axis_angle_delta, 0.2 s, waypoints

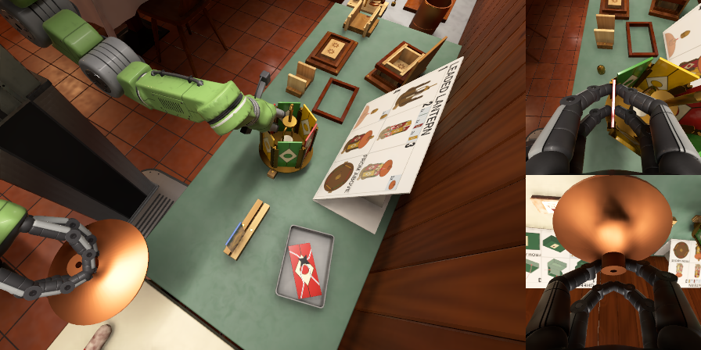R 444 -142 317, 66 8 -75, -11 99 1, 25, tips 19 -20 146, 18 21 146, -18 5 145, -18 -5 145. L 501 340 162, 3 64 -77, 100 -4 1, 1, tips 18 9 146, 18 -8 146, -18 -9 147, -18 8 147. Base. Camera 692 -45 703, -21 37 -91, 88 47 -1

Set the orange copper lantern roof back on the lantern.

right position: 1.3 5.0 0.1; rotation: 0.36 -0.74 0.57 5.5; gripper: 1.0; thumb: 0.0 3.1 -1.6; index: 0.0 -4.5 -2.8; middle: 0.0 -3.9 -3.1; ring: 0.0 3.9 -3.1
left position: 0.0 0.1 1.8; rotation: -0.28 0.81 -0.51 0.6; gripper: 0.2; thumb: 0.0 0.0 0.0; index: 0.0 0.0 0.0; middle: 0.0 0.1 0.0; ring: 0.0 0.0 0.0
base: 0.0 0.0 0.0
